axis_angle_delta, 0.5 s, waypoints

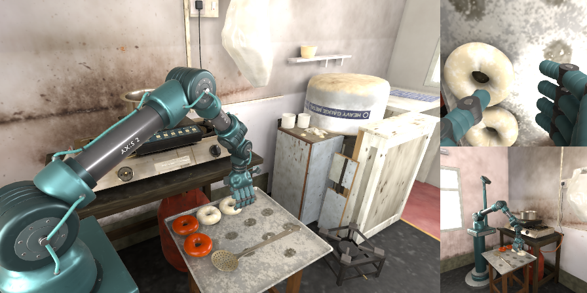R 674 111 648, 0 0 -100, -20 -98 0, 51, tips 0 -36 144, 35 34 147, 12 34 147, -12 34 147, -35 34 147. Camera 50 -498 1305, 59 69 -42, 76 -65 -1

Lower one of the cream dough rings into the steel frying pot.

position: -0.1 1.5 -4.3; gripper: 5.2; thumb: 0.0 0.0 0.0; index: 0.0 0.0 0.0; middle: 0.0 0.0 0.0; ring: 0.0 0.0 0.0; little: 0.0 0.0 0.0
